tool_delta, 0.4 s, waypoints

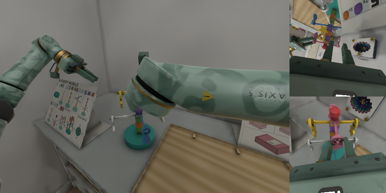R -3 146 330, -10 48 87, 92 -29 27, 32. L -237 109 465, 78 62 0, -4 5 100, 24. Base. Head 31 23. Camera 417, 0 39 92, 100 0 0

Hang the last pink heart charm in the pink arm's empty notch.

R498499501500500500513 L500500500 B500500500
